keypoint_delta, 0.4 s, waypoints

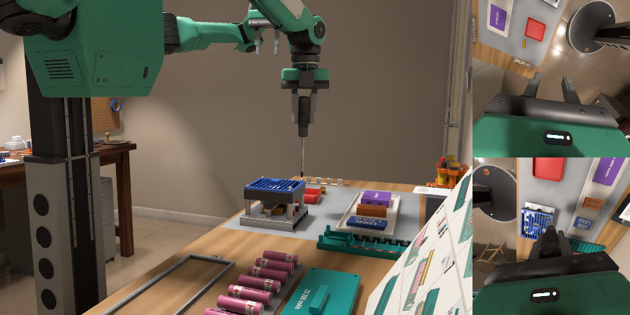R 166 59 1005, -1 100 0, 100 1 -3, 29. L 96 -133 1275, 0 100 -1, -98 0 17, 45. Base. Camera 309, 0 15 99, 100 1 0

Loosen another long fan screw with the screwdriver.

R499507500530501495471500509 L500500500 B500500500
